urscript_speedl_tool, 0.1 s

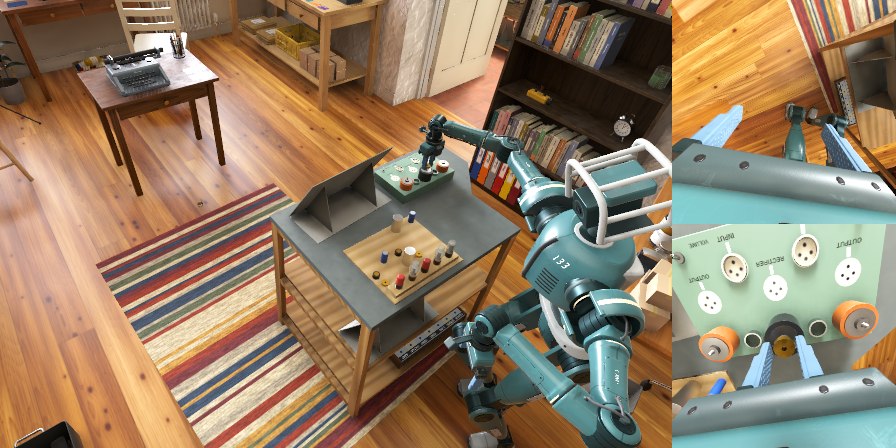R 462 1156 1553, 0 100 0, 78 0 63, 33. L 410 1074 571, 0 100 0, 1 0 100, 110. Base. Camera 1282, 4 70 71, 100 -5 0

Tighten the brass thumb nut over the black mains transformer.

speedl(in_tool([0.000, 0.000, 0.000, 0.00, 0.00, 0.00]), a=5) # right
rq_move(178) # right
speedl(in_tool([0.000, 0.000, 0.000, 0.00, 0.00, 0.00]), a=5) # left
rq_move(0) # left
set_base([0.000, 0.000, 0.00])
